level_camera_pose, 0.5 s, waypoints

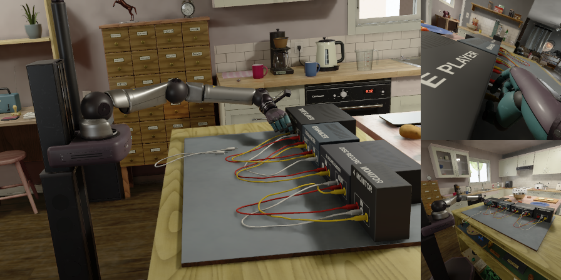R 273 504 1710, 39 84 -39, 0 -42 -91, 7, tips 17 31 107, 18 62 108, 7 44 64, -10 42 57, -22 41 51. Base. Camera 547, -2 28 96, 100 8 0
R568626678539584461500458409007t500500500i500500500m500500500r500500500l500500500 B500500500

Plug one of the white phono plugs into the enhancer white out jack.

R564621677539584461500458409011t501497499i500503500m500500510r501498508l501499506
